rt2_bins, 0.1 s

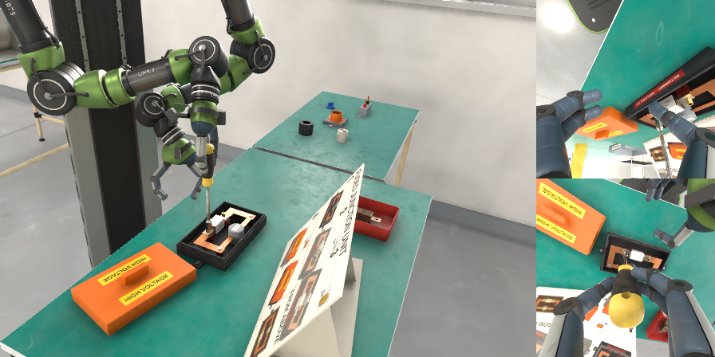R 341 128 226, 1 2 -100, -84 54 0, 22, tips 0 -21 145, 12 16 146, -12 20 145. L 226 96 79, 37 -17 -91, 42 91 0, 59, tips 0 39 137, 12 -38 138, -12 -37 138. Base. Camera 1154 -188 685, -75 44 -49, 48 87 6

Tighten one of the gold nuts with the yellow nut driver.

0 128 128 128 128 128 173 240 128 128 128 128 128 128 128 128 128 128 128 128 128 128 128 135 128 128 128 128 128 128 128 128 128 128 128 128
